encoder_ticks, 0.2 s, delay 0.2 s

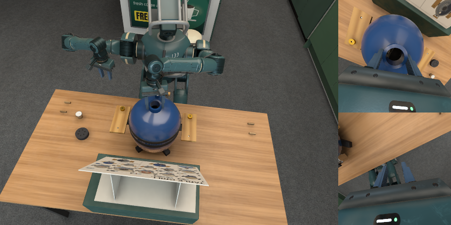R joints 128 81 -86 134 -56 113 -105, 255 -305 1000, 1 0 -100, -26 -97 0, 38. L joints 125 6 -90 71 -74 101 -102, 485 -6 1092, 26 6 -96, 23 -97 0, 59. Torso joints 259. Base. Camera 1042 63 1879, -56 0 -83, -9 99 5
3499,2965,1064,3568,1410,3338,859,38,3466,2121,1020,2851,1208,3197,890,59,259,0,0,2048

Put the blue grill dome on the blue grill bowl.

3501,2966,1066,3570,1413,3339,861,38,3473,2123,1025,2852,1211,3203,893,49,259,0,0,2048
